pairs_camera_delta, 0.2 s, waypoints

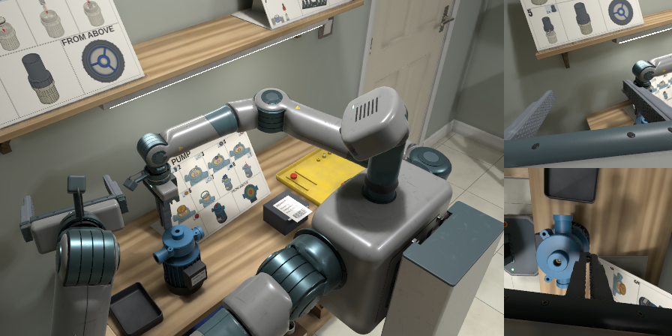R -248 159 1322, 1 79 61, -60 -49 64, 7. L -335 46 840, -44 -29 85, 89 -26 37, 128. Base. Camera 1939, -1 -79 -61

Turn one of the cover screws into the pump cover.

R: position x=+3 y=+0 z=+1 rotation rx=+0.5 ry=+28.1 rz=+20.8 grip=-7 | L: position x=+1 y=+0 z=+0 rotation rx=+0.0 ry=-0.1 rz=+0.1 | base forward=+0 left=+0 turn_left=+0.0
